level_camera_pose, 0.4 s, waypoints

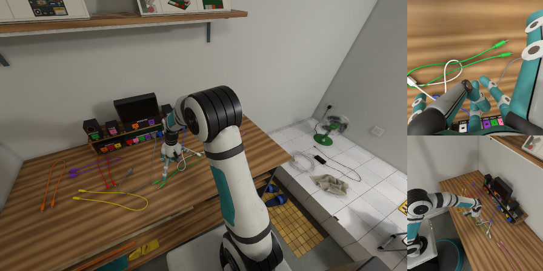R -172 692 527, -11 99 -9, -88 -6 46, 25, tips 0 28 100, 111 -36 129, 10 14 147, -10 13 147, -112 -36 129. Base. Camera 783, 0 68 73, 100 0 0
R457673382489599491412494546025t500500500i500500500m500500500r500500500l500500500 B500500500

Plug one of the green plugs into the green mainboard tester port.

R448674374481597487402481502025l499500500
